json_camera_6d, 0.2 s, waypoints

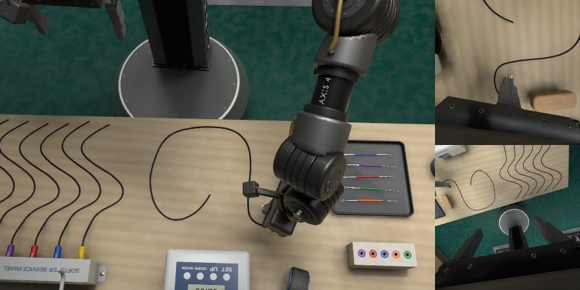R -207 -178 642, 1 38 93, -100 -8 5, 110. L 106 134 875, -23 26 94, 42 -84 34, 0. Camera 1694, -1 -38 -93
{"right": {"position": [-0.207, -0.178, 0.642], "rotation": [-0.092, 0.923, -0.375, -0.996, -0.080, 0.048], "gripper": 0.110}, "left": {"position": [0.106, 0.134, 0.875], "rotation": [-0.878, -0.471, -0.086, 0.419, -0.843, 0.337], "gripper": 0.000}}

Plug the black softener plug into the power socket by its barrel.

{"right": {"position": [-0.207, -0.179, 0.642], "rotation": [-0.092, 0.923, -0.375, -0.996, -0.080, 0.048], "gripper": 0.110}, "left": {"position": [0.109, 0.130, 0.883], "rotation": [-0.876, -0.476, -0.083, 0.425, -0.840, 0.338], "gripper": 0.000}}
